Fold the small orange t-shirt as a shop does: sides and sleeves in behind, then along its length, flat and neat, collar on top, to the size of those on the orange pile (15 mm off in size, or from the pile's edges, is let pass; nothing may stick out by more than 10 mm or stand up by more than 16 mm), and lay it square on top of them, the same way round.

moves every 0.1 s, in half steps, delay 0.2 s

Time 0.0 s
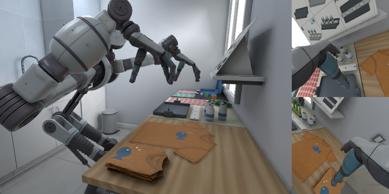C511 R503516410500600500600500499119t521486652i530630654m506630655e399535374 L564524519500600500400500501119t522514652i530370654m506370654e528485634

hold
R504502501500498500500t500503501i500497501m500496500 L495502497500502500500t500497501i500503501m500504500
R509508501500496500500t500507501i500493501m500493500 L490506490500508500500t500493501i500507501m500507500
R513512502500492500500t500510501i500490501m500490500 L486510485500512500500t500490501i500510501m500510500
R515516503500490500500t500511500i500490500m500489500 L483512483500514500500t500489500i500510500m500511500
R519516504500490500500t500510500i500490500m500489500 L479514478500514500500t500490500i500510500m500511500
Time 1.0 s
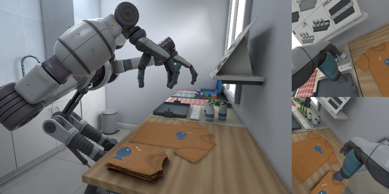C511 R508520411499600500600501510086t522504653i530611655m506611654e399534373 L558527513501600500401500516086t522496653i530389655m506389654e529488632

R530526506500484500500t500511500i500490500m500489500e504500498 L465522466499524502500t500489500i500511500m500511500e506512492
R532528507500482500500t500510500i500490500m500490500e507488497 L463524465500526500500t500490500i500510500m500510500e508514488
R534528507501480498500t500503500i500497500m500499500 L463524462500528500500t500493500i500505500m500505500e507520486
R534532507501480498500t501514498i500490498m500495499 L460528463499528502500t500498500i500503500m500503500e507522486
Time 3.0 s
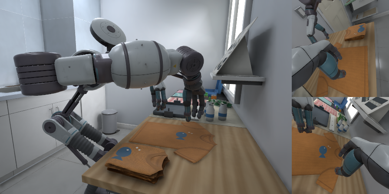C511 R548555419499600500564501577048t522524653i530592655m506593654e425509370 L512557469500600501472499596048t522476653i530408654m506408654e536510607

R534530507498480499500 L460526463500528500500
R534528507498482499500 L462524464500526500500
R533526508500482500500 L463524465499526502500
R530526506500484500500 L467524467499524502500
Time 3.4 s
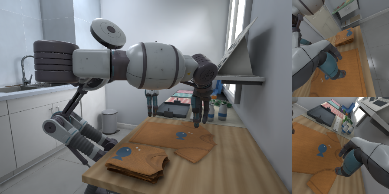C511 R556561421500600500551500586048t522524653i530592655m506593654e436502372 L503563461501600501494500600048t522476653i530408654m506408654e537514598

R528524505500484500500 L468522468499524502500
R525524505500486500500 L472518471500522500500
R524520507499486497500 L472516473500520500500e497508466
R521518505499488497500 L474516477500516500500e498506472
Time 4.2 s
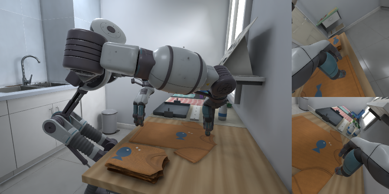C511 R566571423500600500532500595048t522524653i530592655m506593654e454495377 L491571449500600501525499597048t522476653i530408654m506408654e536521583

R504502501500498500500
hold
L500500500
hold
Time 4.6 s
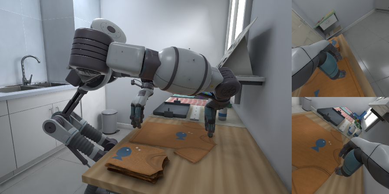C511 R568572423500600500529500596048t522524653i530592655m506593654e458494379 L489572447500600500529500596048t522476653i530408654m506408654e535522580

R501504498 L500504500
R499508497 L500508500
R498514499 L500514500
R497518501 L499518497
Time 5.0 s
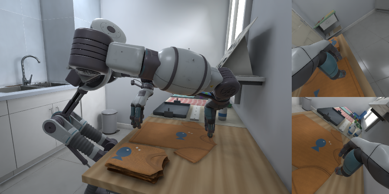C511 R568573423500600500529500596048t522524653i530592655m506593654e458494379 L489573447500600500529500596048t522476653i530408654m506408654e535523580

R498522499 L499522497
R497524498503500499500 L497524498497500501500
R497526498 L497526498
R496528499 L498528499
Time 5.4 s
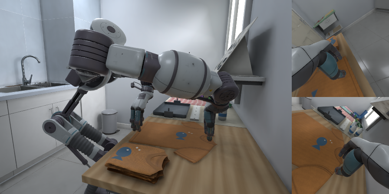C511 R568577423500600500529500596048t522524653i530592655m506593654e458495378 L489577447500600500529500596048t522476653i530408654m506408654e535525579

R498524499 L499526497
R498522499501500498500 L499522497
R498520499 L499518497
R497516498 L498516499
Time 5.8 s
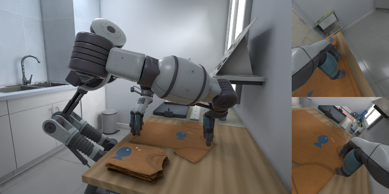C511 R567582423500600501529499596048t522524653i530592655m506593654e458497378 L488582446499600499529501596048t522476653i530408654m506408654e534529580

R498508499 L498510499
hold
hold
R500502500
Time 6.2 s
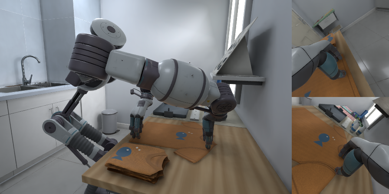C511 R567585423501600502529498596048t522524653i530592655m506593654e458498378 L488585446499600499529501596048t522476653i530408654m506408654e534531579

L500502500
R500504500 L500504500
R500504500 L500504500
R500504500 L500504500
Le501496503
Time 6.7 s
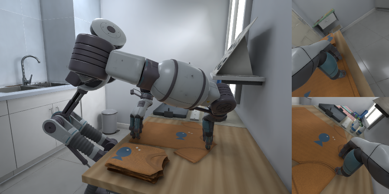C511 R567585423501600502529498596048t522524653i530592655m506593654e458498378 L488585446499600499529501596048t522476653i530408654m506408654e534531579

hold
hold
hold
R500502500 L500502500
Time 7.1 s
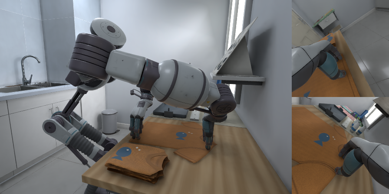C511 R567586423501600502529498596048t522524653i530592655m506593654e458498378 L488586446499600499529501596048t522476653i530408654m506408654e534531579

R500504500
R500504500 L500504500
hold
R500502500
L500502500
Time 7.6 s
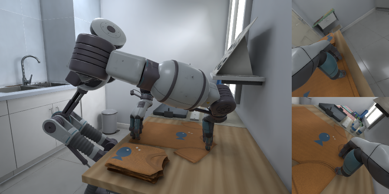C511 R567586423501600502529498596048t522524653i530592655m506593654e458498378 L488586446499600499529501596048t522476653i530408654m506408654e534531579

Lt499501500
hold
L500502500497500501500
R500502500
L502504501
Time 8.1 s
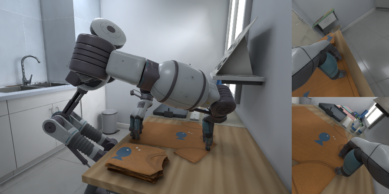C511 R567587423501600502529498596048t522524653i530592655m506593654e459498378 L488586446500600499529501596048t521476653i530408654m506408654e534531579

R500504500 L502504501500500500500
R500504500
L501506498
hold
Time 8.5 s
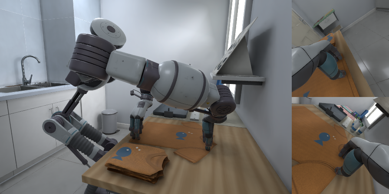C511 R567587423501600502529498596048t522524653i530592655m506593654e459498378 L488586446499600498529502596048t521476653i530408654m506408654e534532580

hold
Ri500497500m500498500 Lt500499500i500501500m500502500
Rt500504500i500494500m500495500 Lt500496500i500504500m500505500
Ri500494500
Ri500494500m500495500 Lt500496500i500504500m500505500
Rt500504500i500493500m500495500 Lt500496500i500504500m500505500
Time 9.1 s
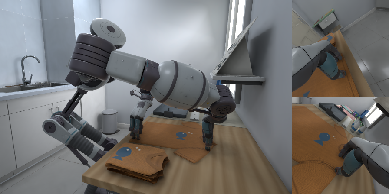C511 R567587423501600501529498596046t521524653i530590655m506591654e459498378 L488586446500600498529502596046t521476653i530409654m506409654e534532580

Ri500493499m500495500 Lt500496500i500504500m500505500
Rt500504500i500493499m500495500 Lt500496500i500504500m500505500
Rt500504500i500494500m500495500 Lt500495500i500504500m500505500
Rt500504500m500495500 Lt500495500i500504500m500505500
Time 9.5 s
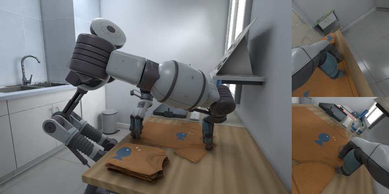C511 R567587423501600501529498596035t521528653i530582655m506584654e459498378 L488586446500600498529502596038t521474653i530414654m506416654e534531580

Rt500505500i500495500m500495500 Lt500495500i500504500m500505500
Rt500505500i500494500m500495500 Lt500494500i500504500m500505500
Rt500505500i500494500m500495500 Lt500494500i500504500m500505500
Rt500505500i500494500m500495500 Lt500494500i500504500m500505500
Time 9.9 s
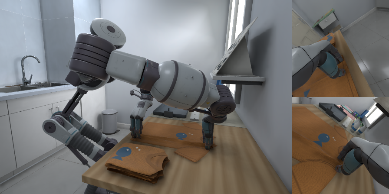C511 R567587423501600501529498596025t521532653i530576655m506578655e459498378 L488586446500600498529502596030t521470653i530419654m506422655e534531580

Rt500505500i500493500m500495500 Lt500494500i500504500m500505500
Rt500505500i500493500m500495500 Lt501493500i500504500m500505500
Rt500505500i500493499m500495500 L500506500t501493500i500504500m500506500
Rt500506500i500493499m500495500 Lt501493499i500504500m500506499
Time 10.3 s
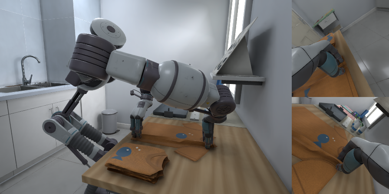C511 R567587423501600502529498596013t522537653i530569655m506572655e459498378 L488586446500600498529502596019t521466654i529424654m506427655e534531580

Rt500506500m500495500 Lt500493499i500505500m500506499
Rt500506500m500495500 Lt500493500i500505500m500506500
Rt500502499m500494499 Li500505500
Rt501515495i499489496m500495497 Lt501494500i500505500m500505500
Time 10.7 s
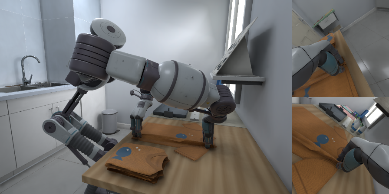C511 R567587423501600502529498596003t522542654i530564655m506566655e459498378 L488586446500600498529502596007t521459653i529429655m506434654e534532580

Rt502528490i499481492m500492495 Lt501497499i500505500
Rt504537484i498475488m501490494 Li500506499
Rm501491495 Lt501490497i500505498m500504498
Rt504534485i494478489 Lt502477493i500511495m501508496
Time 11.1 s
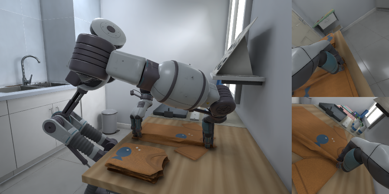C511 R567587423501600502529498596000t522543654i531562655m506562654e459498378 L488586446500600498529502596000t521456654i529434655m506437656e534532580

Ri496476488 Lt504466487i499518491m501511494
Lt505464484i499521490m501512493
Lt505464484
hold
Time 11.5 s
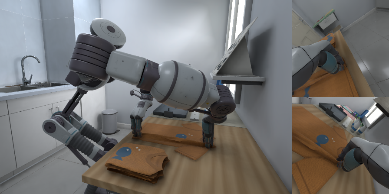C511 R566587423501600502529498596000t520546653i530563655m506561653e459498378 L488586446500600498529502596000t521454654i530436654m506439655e534532580

hold
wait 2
R503496499 L502498501
R502490501 L502492501
R502484504 L502486504
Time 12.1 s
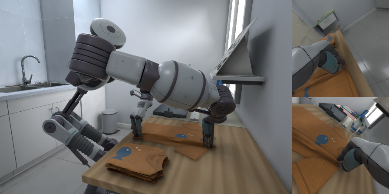C511 R566587423501600502529498596000t520546653i530563655m506561653e459498378 L488586446499600498529502596000t520453653i529436654m503440654e534532580

R504480505 L501482506
R504476508e498502499 L500476507
R504474508e500500500 L500474510
R503472509 L502472511
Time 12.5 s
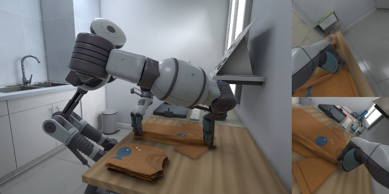C511 R567583424501600502529498596000t520546653i530563655m506561653e458497378 L488583447499600498529502596000t520453653i529436654m503440654e534530581

R505470511 L501472513e505478511
R506470516 L503470514
R506470519 L505470518
R507468522 L507468522
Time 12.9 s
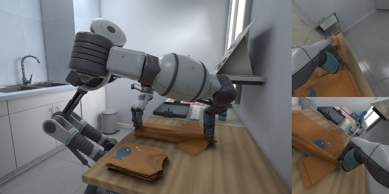C511 R568577426501600502529498596000t520546653i530563655m506561653e458497378 L489577449500600498529502596000t520453653i529436654m503440654e535527583

R509468523 L507468525
R509468526 L506468526
R508466527 L508468527
R508468527 L508466527
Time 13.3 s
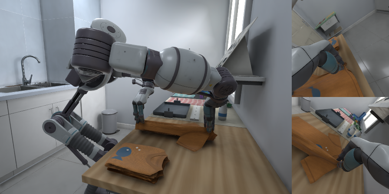C511 R569571430501600502529498596000t520546653i530563655m506561653e459494379 L490570454500600498529502596000t520453653i529436654m503440654e536523587

R508468527 L508468527
R508468527 L509470526e502476526
R509468526 L507470525
R507470525502500501500 L506470523
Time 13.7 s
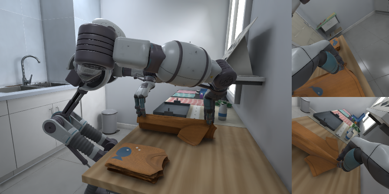C511 R571564436501600501529498596000t520546653i530563655m506561653e461491380 L492564460500600498529502596000t520453653i529436654m503440654e536520593

R507474525 L507472525
R507476525 L507474525
R507476525 L506476523
R507476522 L507478522
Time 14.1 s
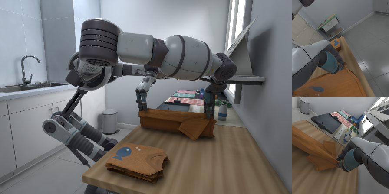C511 R573558442500600502529498596000t520546653i530563655m506561653e463488382 L494557465500600498529502596000t520453653i529436654m503440654e537516598

R506480519 L506480519
R506484516 L506482516
R504486515 L504484515
R504486512 L503488514
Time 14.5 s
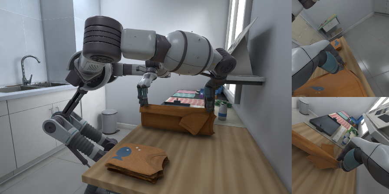C511 R574553446500600502529498596000t520546653i530563655m506561653e465485383 L495553470500600498529502596000t520453653i529436654m503440654e536514603

R503490509 L502490511
R501494506
R502498501
hold
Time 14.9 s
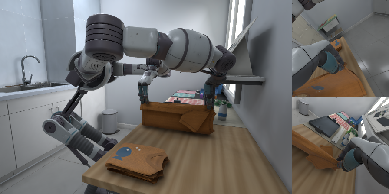C511 R575551449500600502529498596000t520546653i530563655m506561653e467484384 L496550472500600498529502596000t520453653i529436654m503440654e536513606

hold
hold
hold
hold
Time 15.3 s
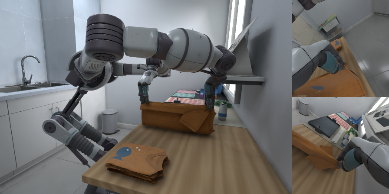C511 R575550449500600502529498596000t520546653i530563655m506561653e467484385 L496550472499600498529502596000t520453653i529436654m503440654e536513606

R500500500
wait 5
R499502497 L499502497
R499504494501500498500 L499504494503500499500
R498508492504500498500 L497508493
R497508491 L497508491503500499500
R498510489503500499500 L497510491504500498500
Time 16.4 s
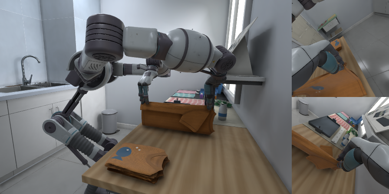C511 R575551448501600502529498596000t520546653i530563655m506561653e466484384 L496551472500600499529501596000t520453653i529436654m503440654e536513605

R498510489504500498500 L497510491504500498500e501486481
R496512488506500499500 L496512488506500499500
R495512487506500499500 L496512485506500499500
R496514485506500499500 L496514485506500499500
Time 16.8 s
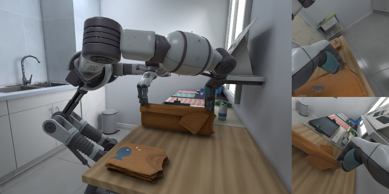C511 R574553446502600505529495595000t520546653i530563655m506561653e465486383 L495553470501600501529498596000t520453653i529436654m503440654e537511602

R496516485507500497500 L495516487507500497500
R496518485507500497500 L494516484507500497500
R495520482508500498500 L495518482507500497500
R495522479509500497500 L495520482509500497500
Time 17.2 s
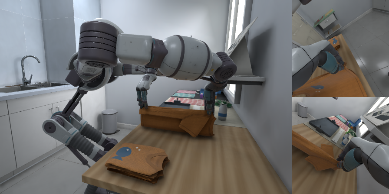C511 R573556443503600510529490595000t520546653i530563655m506561653e462490381 L494556467502600506529494595000t520453653i529436654m503440654e537510596

R495524479509500497500 L492522483509500497500
R495524479509500497500 L492522480509500497500
R494524481509500497500 L492524480509500497500
R494526481511500495500 L495526479509498497500
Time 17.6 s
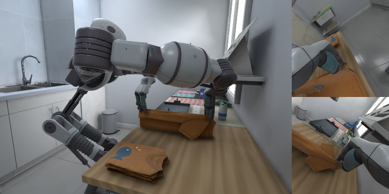C511 R572560440505599516529483594000t520546653i530563655m506561653e459494379 L493560464504599512529487595000t520453653i529436654m503440654e537509589

R495526479512500496500 L495526479511500495500
R494526477511500498500 L493524478512500496500e493486454
R494526477509500497500 L493526478512500496500e493490457
R495526479511500495500 L492526480509500497500e492492458
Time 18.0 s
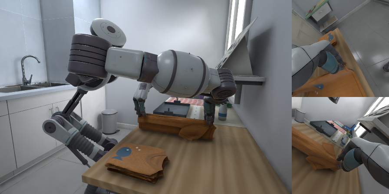C511 R571565436507597524528475593000t520546653i530563655m506561653e457498378 L492565460506598520528479594000t520453653i529436654m503440654e536508580

R494528481512500496500 L494524481509500497500
R495524479509500497500 L495522482509500497500
R495526479509500497500 L492524480509500497500
R495522482509500497500 L494524481509500497500
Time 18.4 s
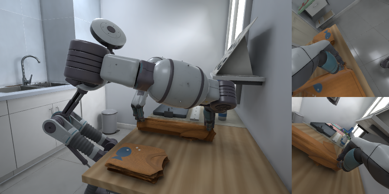C511 R570571432510594532527467590000t520546653i530563655m506561653e455502377 L491570455508596528528471592000t520453653i529436654m503440654e534506571

R494524481509500497500 L494524481509500497500
R494522481509500497500 L494522481509500497500e488508460
R495522479509500497500e497520498 L494520481509500497500e489520463
R495520482e497520498 L494518484e490530469
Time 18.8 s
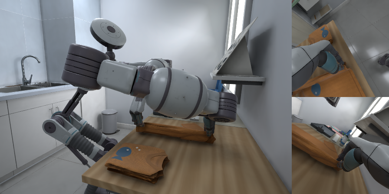C511 R569576428512592538527460588000t520546653i530563655m506561653e453505376 L490576452510593535527464589000t520453653i529436654m503440654e532506562

R494518484e498514499 L494516484e494534481
R496514485e498510499 L494516484
R496514485 L494516484
R496514485 L496514485e495516487
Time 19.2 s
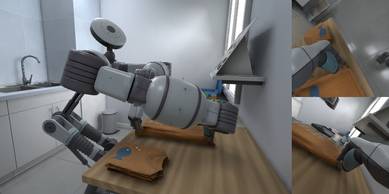C511 R567580424513590542526456586000t520546653i530563655m506561653e453509376 L489579448511591539527459587000t520453653i529436654m503440654e530512556

R496512485 L496510485e493526485
R496510485 L495508487e494532488
R496508485 L495508487e494530488
R497506486 L496506485e493520485
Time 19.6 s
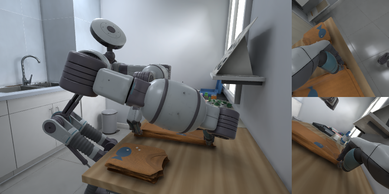C511 R566583421513590542526456586000t520546653i530563655m506561653e452510375 L488582445511591539527460588000t520453653i529436654m503440654e529516553

R496504488 L496506488
R496504488 L496504488
R496504488 L495504489
R498502489 L495502489
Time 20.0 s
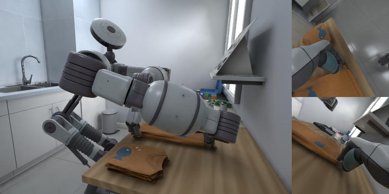C511 R566584418513590542526456586000t520546653i530563655m506561653e452510375 L487584442511592539527460588000t520453653i529436654m503440654e527521550

R497502491 L497502491
R498502492 L498502492
R498500492 L497502493
hold
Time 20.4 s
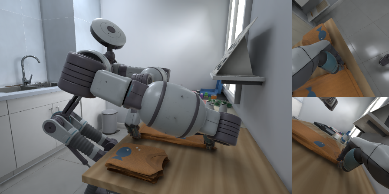C511 R565585416513590542526456586000t520546653i530563655m506561653e451511375 L486584440511592539527460588000t520453653i529436654m503440654e526521548

hold
L500500500
hold
Rt505533486i498475489 Lt505466485
R500500500499500502500t504521491i499487494m501500498 Lt504478491i500510495m502502497
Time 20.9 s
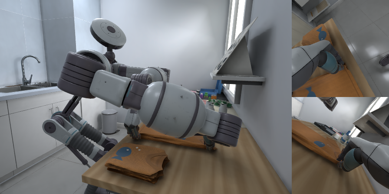C511 R565585415513590542526456586000t520546653i530563655m506561653e451511375 L486584439512592539527460588000t520453653i529436654m503440654e526522547

R500498500t502498498i500509500m500514500 L498498499497500501500t502502498i501490499m502484500
R500496500497500501500t502482500i500526500m500521501 L498496499t501520500i501472502m501475502
R500496500494500501500t502478501i499524500m500526501 L500496500497500501500t501525501i500476501m501473501
R498498499t500480502i499521499m500519501 L501496498496500502500i500482500m501483500
